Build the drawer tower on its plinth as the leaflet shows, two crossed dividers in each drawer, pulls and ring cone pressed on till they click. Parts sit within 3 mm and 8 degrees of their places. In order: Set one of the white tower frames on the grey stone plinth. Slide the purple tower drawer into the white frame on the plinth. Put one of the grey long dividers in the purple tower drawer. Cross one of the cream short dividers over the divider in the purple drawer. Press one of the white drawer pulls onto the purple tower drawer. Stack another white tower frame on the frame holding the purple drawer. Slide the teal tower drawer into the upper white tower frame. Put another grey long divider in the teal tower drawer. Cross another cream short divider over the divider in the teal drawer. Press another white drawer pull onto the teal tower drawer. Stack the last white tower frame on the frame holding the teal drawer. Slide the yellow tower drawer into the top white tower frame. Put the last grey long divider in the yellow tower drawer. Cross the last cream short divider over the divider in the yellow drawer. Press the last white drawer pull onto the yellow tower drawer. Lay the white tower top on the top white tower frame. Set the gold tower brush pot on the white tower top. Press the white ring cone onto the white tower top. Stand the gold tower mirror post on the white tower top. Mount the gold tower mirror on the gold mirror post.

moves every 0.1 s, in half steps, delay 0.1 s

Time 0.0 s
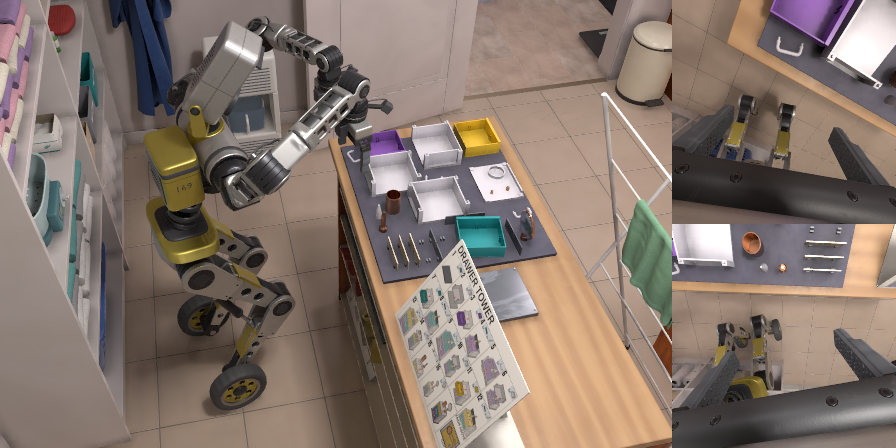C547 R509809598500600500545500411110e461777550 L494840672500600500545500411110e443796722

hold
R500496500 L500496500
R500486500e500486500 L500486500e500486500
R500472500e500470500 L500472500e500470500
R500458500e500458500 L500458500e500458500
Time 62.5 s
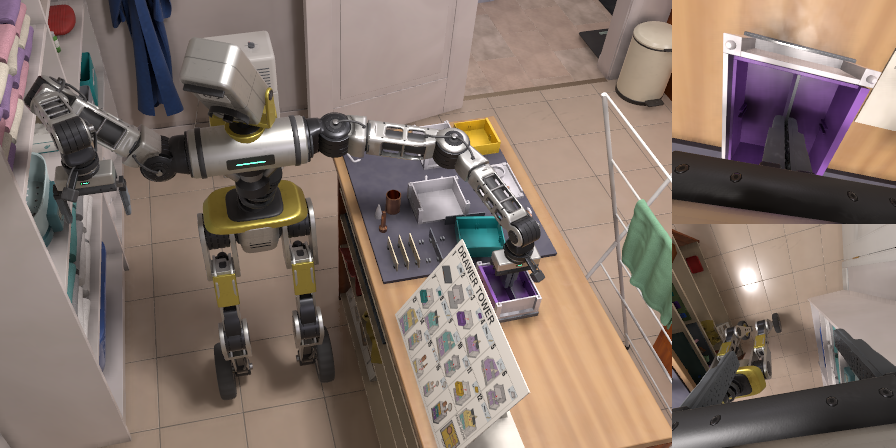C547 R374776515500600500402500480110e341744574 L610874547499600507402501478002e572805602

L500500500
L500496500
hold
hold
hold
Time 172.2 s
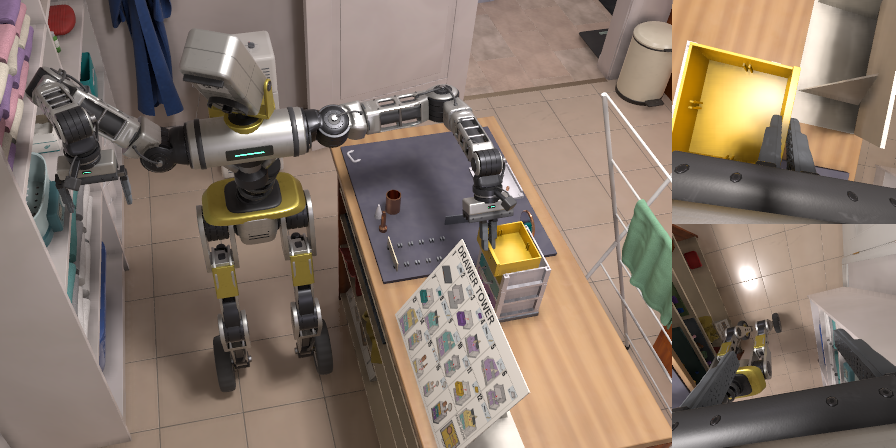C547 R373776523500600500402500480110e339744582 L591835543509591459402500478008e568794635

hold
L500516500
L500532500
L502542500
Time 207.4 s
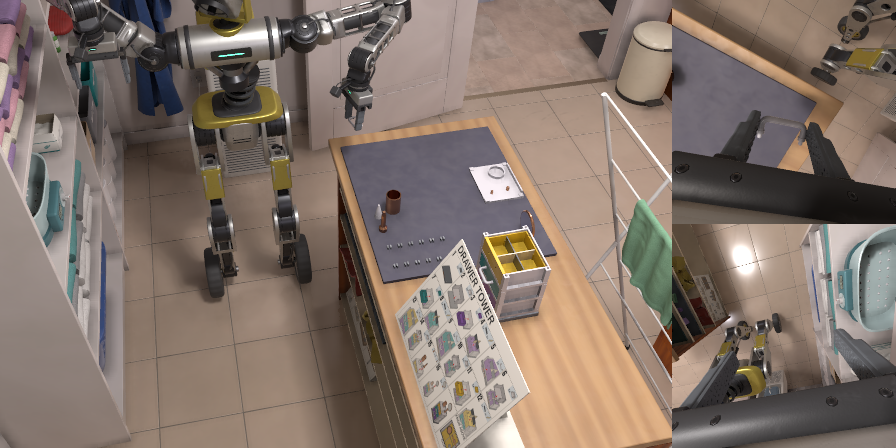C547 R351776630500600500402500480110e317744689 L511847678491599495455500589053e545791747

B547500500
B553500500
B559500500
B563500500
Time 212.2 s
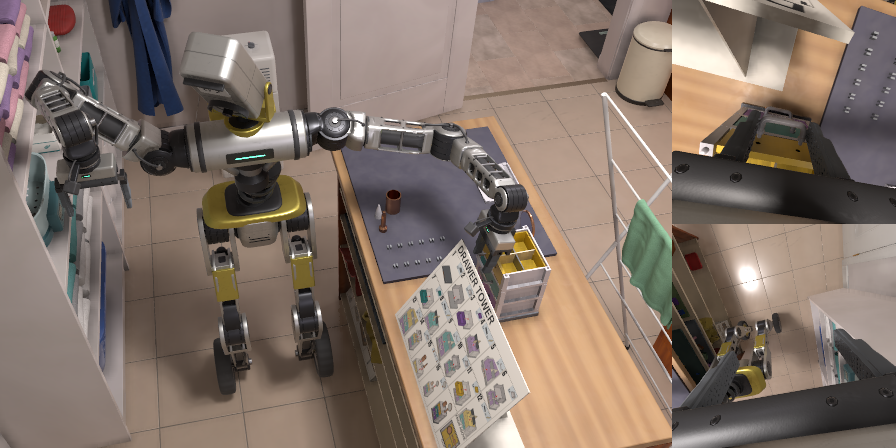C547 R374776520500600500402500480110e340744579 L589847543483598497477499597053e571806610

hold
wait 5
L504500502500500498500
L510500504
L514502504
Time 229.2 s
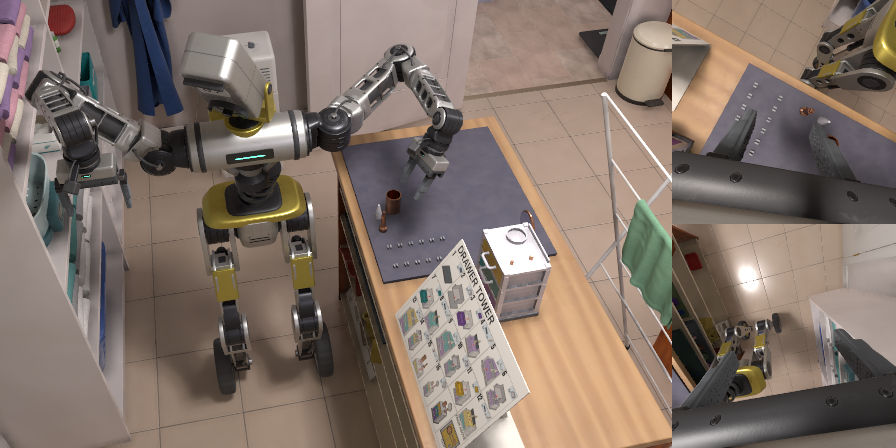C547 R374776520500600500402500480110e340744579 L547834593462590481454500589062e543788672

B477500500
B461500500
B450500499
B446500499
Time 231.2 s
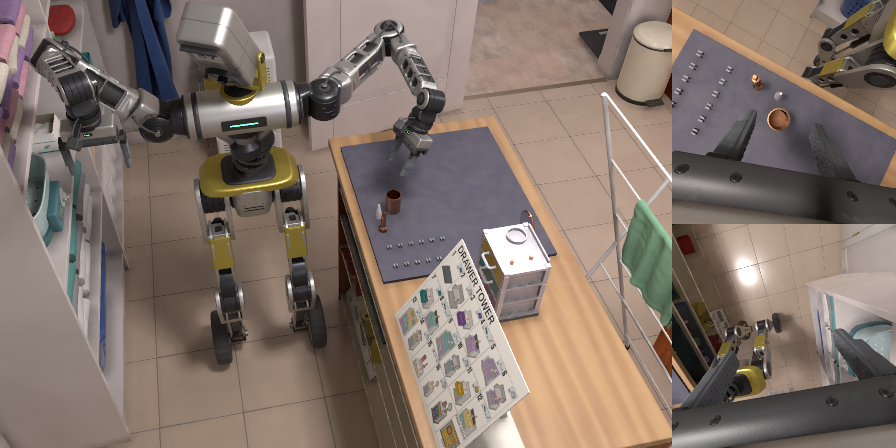C547 R367776552500600500402500480110e333744611 L540845625462590481454500589062e537788704

L498564500
L500560500
L502548502
L502534502
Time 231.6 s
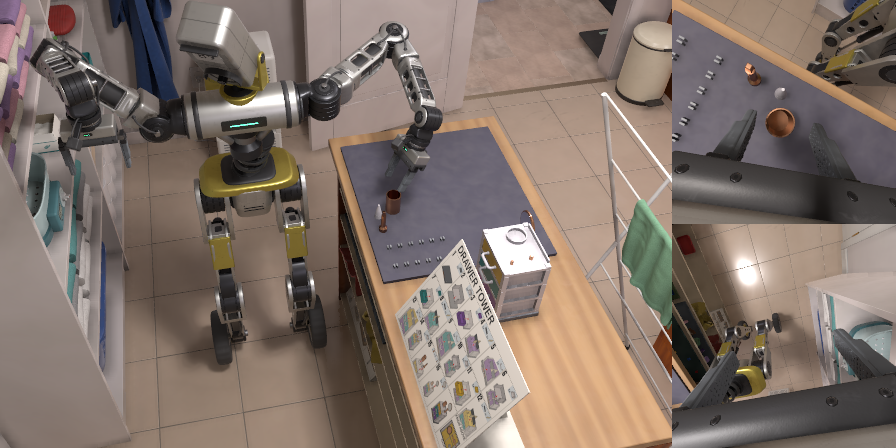C547 R367776552500600500402500480110e333744611 L539859625462590481454500589062e539789702

L500516500
hold
L500500500
hold
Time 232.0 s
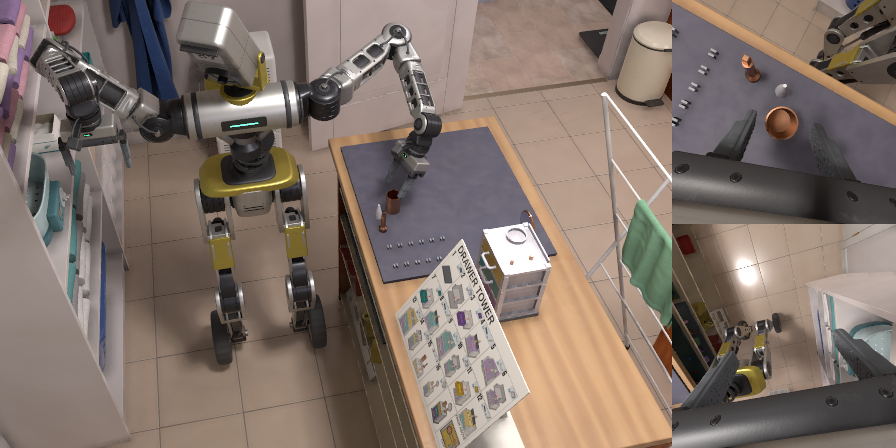C547 R367776552500600500402500480110e333744611 L539863625462590481454500589062e540789701

hold
hold
hold
L500500498
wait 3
L500516500
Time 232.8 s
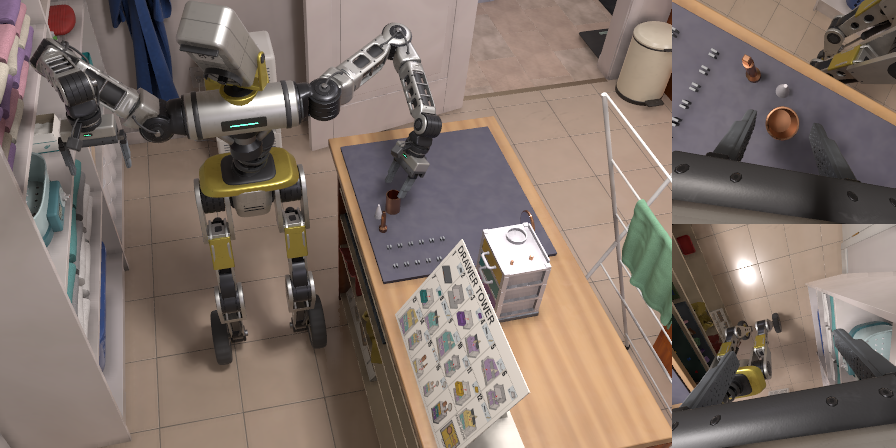C547 R367776552500600500402500480110e333744611 L540863625462591481454500589062e540789701

L500534500e508510496
L500546500
L500548500
L500540502
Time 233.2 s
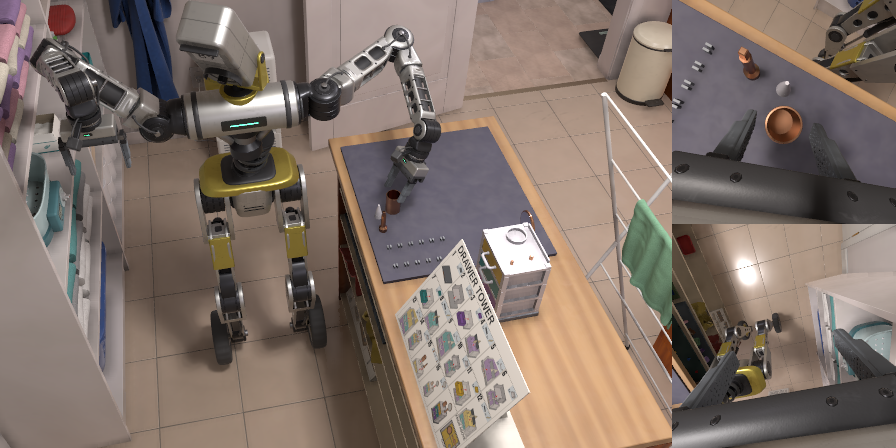C547 R367776552500600500402500480110e333744611 L540869625462590481454500589062e542791699

L500528500500500498500
L500514500
hold
hold
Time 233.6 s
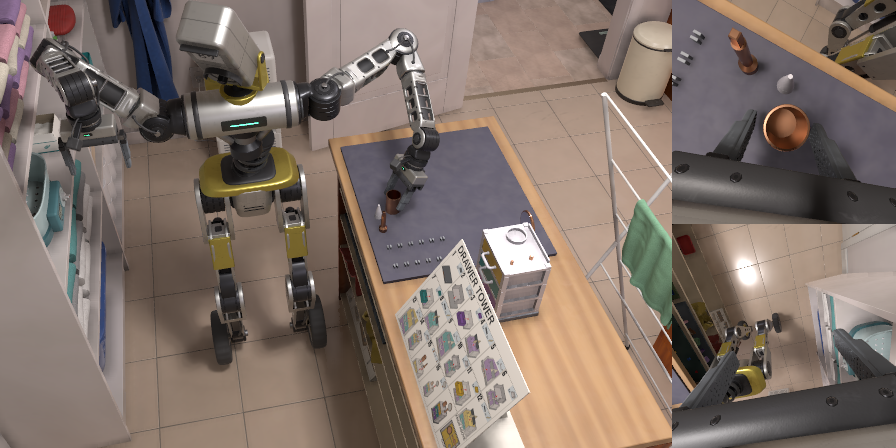C547 R367776552500600500402500480110e333744611 L539876625462591481454500589062e544792697

L500500500500500500460
L500500500500500500460
L500500500500500500460
L500500500500500500490
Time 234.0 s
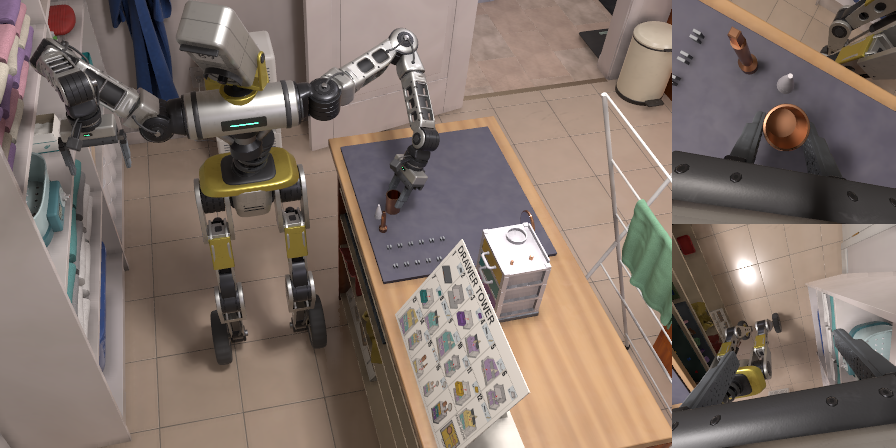C547 R367776552500600500402500480110e333744611 L539876625463591481454500589042e544792697

L500500500500500500490
L500500500500500500490
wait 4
L500480500
L502456500
L504432496500498500500
L510418490500492500500e480496518
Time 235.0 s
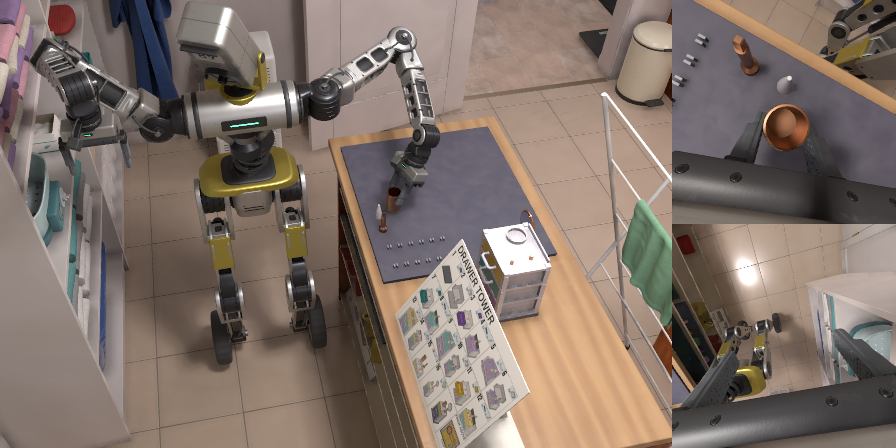C547 R367776552500600500402500480110e333744611 L540871625463591481454500589042e543791699

L528422470500478500500
L548436448500462502500
L566448432500452502500
L572456428500448500500
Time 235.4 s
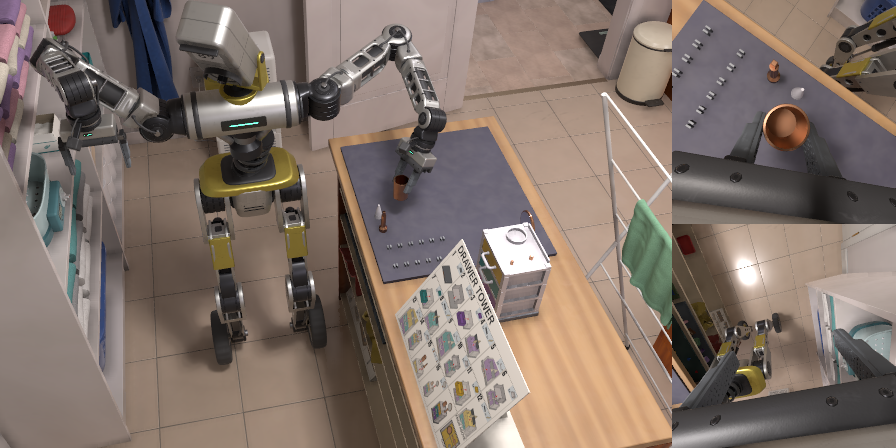C547 R367776552500600500402500480110e333744611 L545856619466591475441500581042e542790699

L574458426498446500500
L576458426498444500500
L576458426500444500500
L576458428500444500500
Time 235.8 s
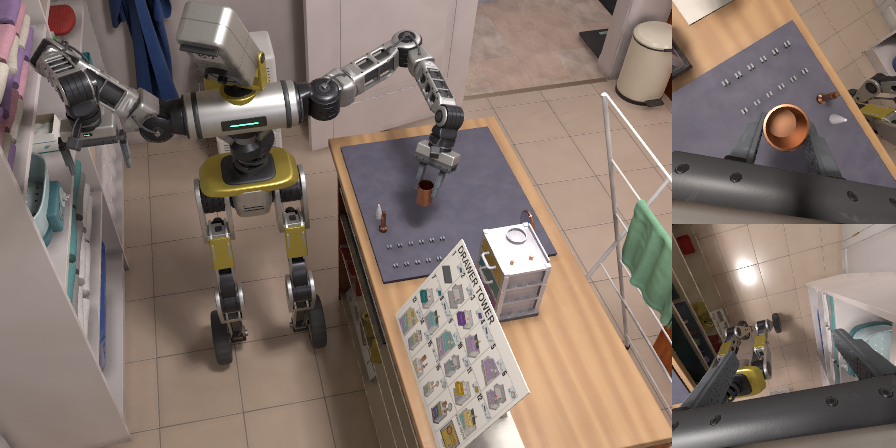C547 R367776552500600500402500480110e333744611 L561846604478591464414500552042e549790691

L576458430500444498500
L576456430498446498500e534516442
L576456430498446498500
L576456430500444500500
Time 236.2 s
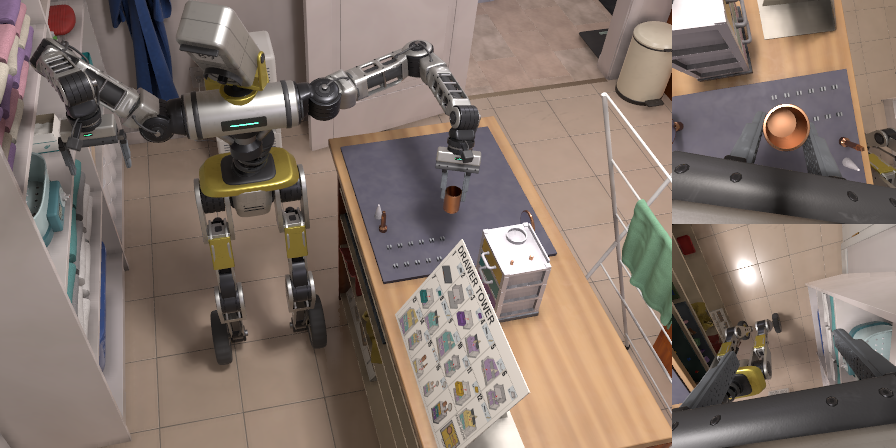C547 R367776552500600500402500480110e333744611 L577837588494591458401500514042e557791679

L576458432500444500500
L576458432500444498500
L576458432500444498500
L576458432500446498500
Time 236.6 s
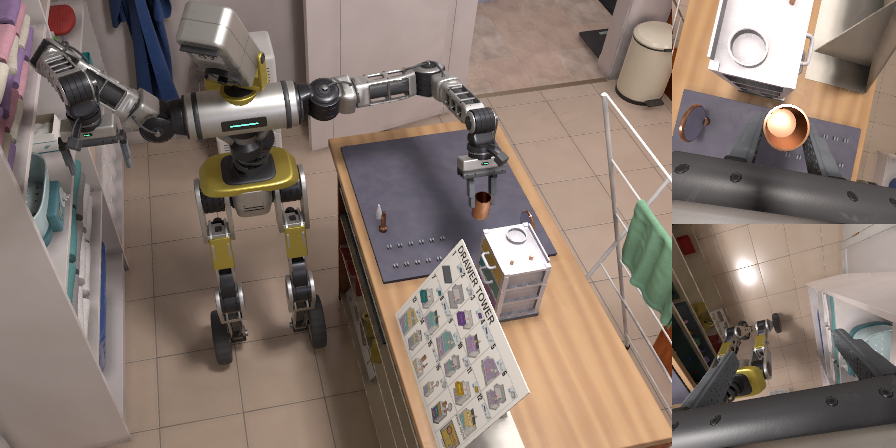C547 R367776552500600500402500480110e333744611 L593828573511591459404499473042e563796661

L572462438500450498500
L562468446500454498500
L544492462500466498500
L528516476500480498500e498494468
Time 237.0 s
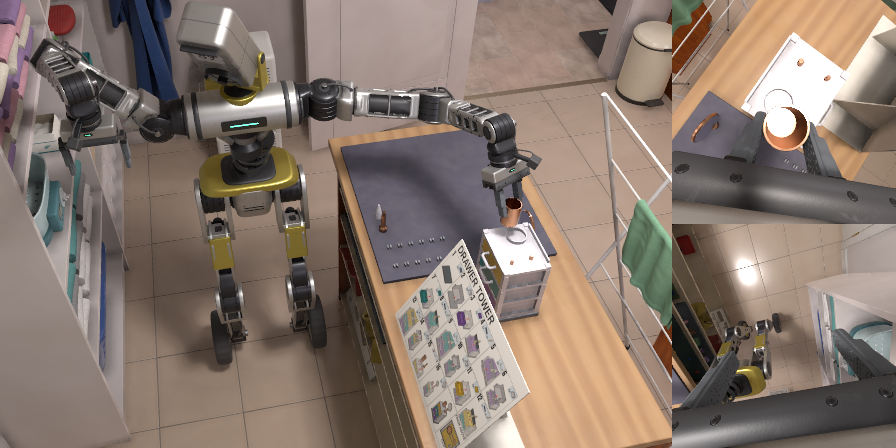C547 R367776552500600500402500480110e333744611 L608821560524591466420499440042e564801637

L516532490500490498500e498502494
L506532498e500508510
L500522500
hold
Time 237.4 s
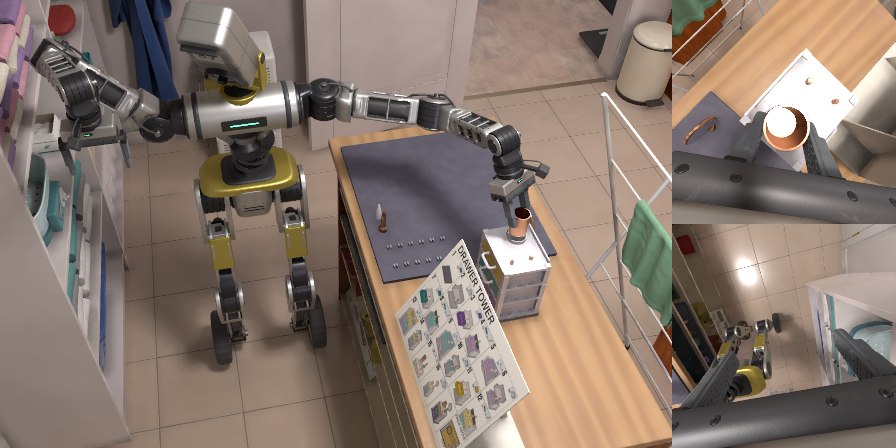C547 R367776552500600500402500480110e333744611 L611826557528591469426500432042e563801633

hold
hold
L500502500
L500506502500500498500
L502510502
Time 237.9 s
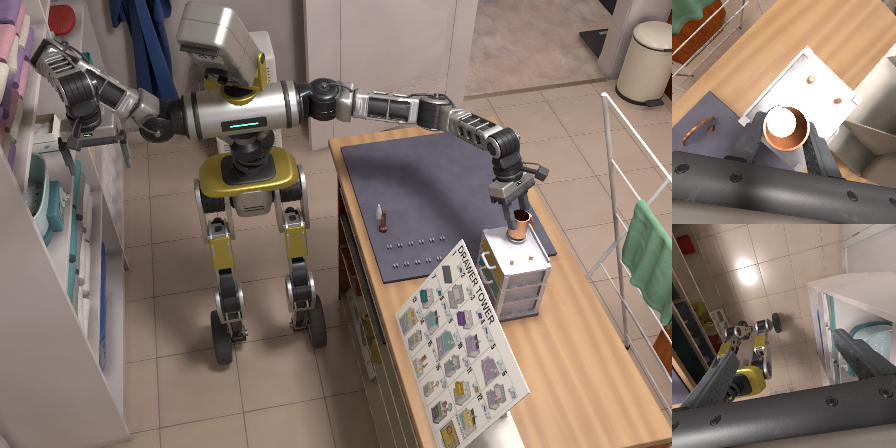C547 R367776552500600500402500480110e333744611 L611827557528591469426500433042e564801634

L502510500
L500508500
L498508500
L500510500
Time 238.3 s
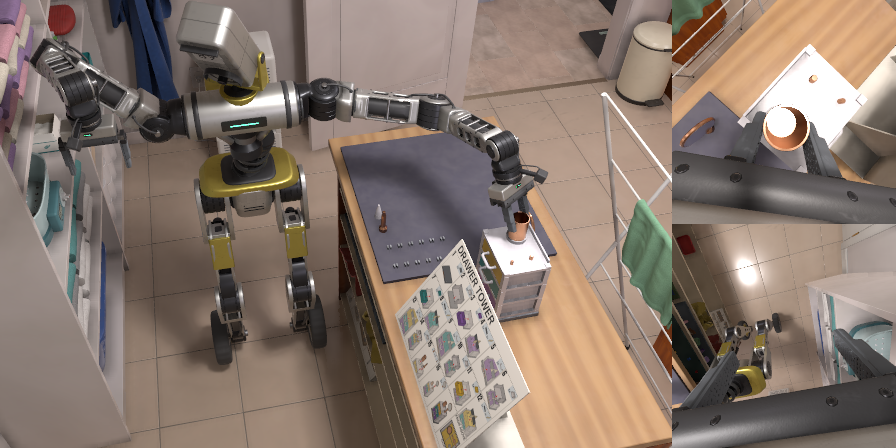C547 R367776552500600500402500480110e333744611 L612829557529590469426500433042e564802635

L500510500
L500506500
L500502500
hold
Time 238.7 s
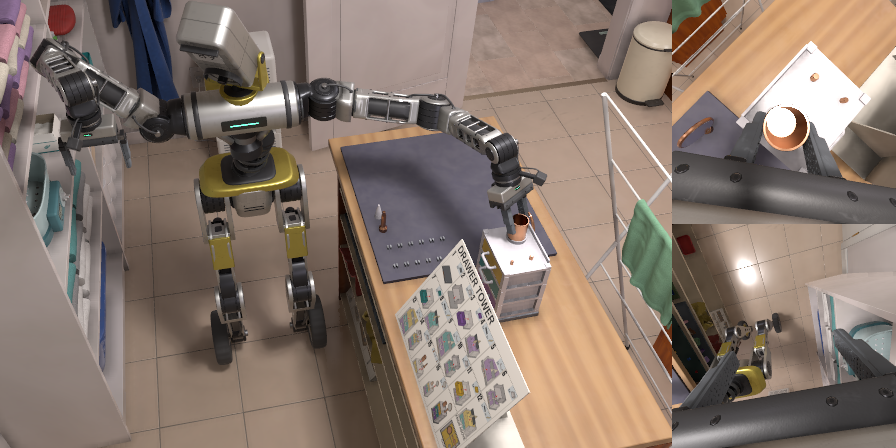C547 R367776552500600500402500480110e333744611 L612831557529590469426500433042e564802635

hold
L500500498
L502500496
L502500494
L502500494
hold
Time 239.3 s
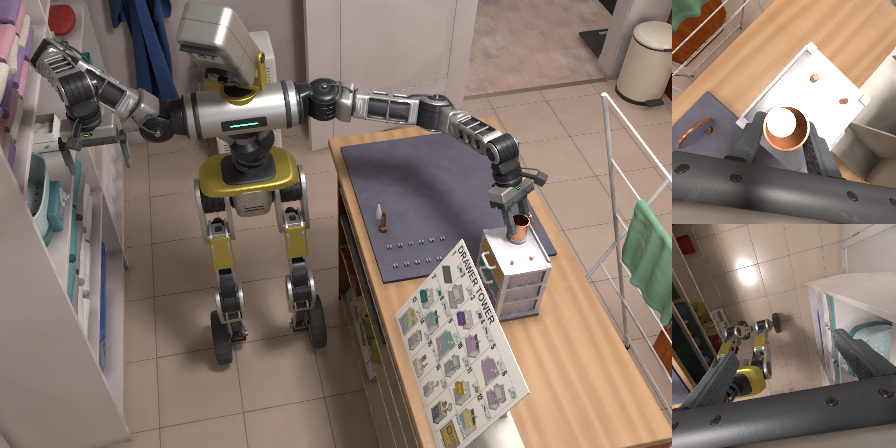C547 R367776552500600500402500480110e333744611 L612831556529591469426500433042e564802634

hold
hold
L500500498498500500514
hold
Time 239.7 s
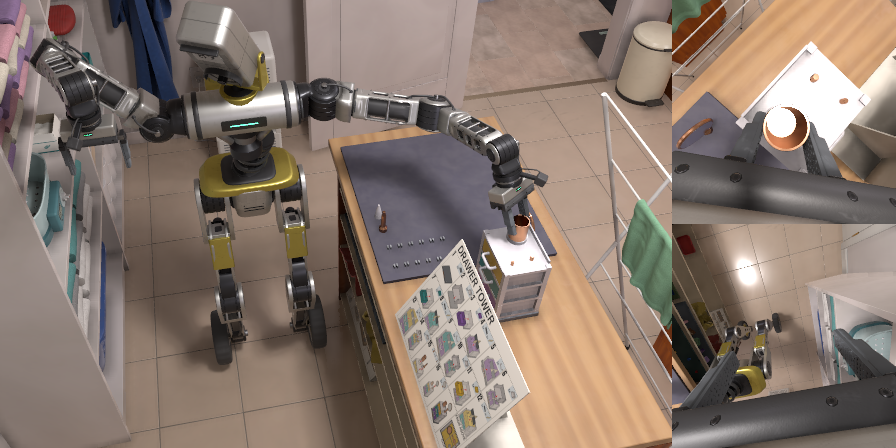C547 R367776552500600500402500480110e333744611 L612831556529591469426500433042e564802634

hold
hold
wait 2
L500480500
L500458500
